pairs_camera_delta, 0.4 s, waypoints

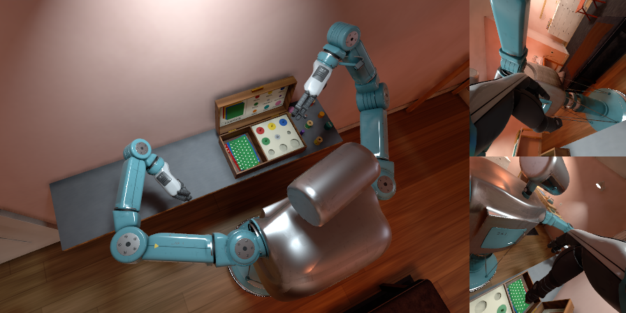R 225 -164 866, -19 50 84, -55 66 -51, 96, tips 15 -12 123, 21 104 125, 4 101 125. L -177 122 957, 40 30 87, -58 -65 49, 30, tips 15 -16 124, 15 -78 125, 6 -43 74. Base. Camera 1136, 9 -38 -92

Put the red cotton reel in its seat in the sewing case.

R: position x=+10 y=-2 z=+8 rotation rx=+0.1 ry=+0.1 rz=+0.0 grip=-12 thumb thumb_x=+0 thumb_y=+12 thumb_z=+2 index index_x=+0 index_y=-8 index_z=+0 middle middle_x=+0 middle_y=-5 middle_z=+0 | L: position x=-1 y=+0 z=-1 rotation rx=-0.3 ry=-1.5 rz=-2.1 grip=-1 thumb thumb_x=+0 thumb_y=+0 thumb_z=+0 index index_x=+0 index_y=+0 index_z=+0 middle middle_x=+0 middle_y=+0 middle_z=-1 | base forward=+0 left=+0 turn_left=+0.0
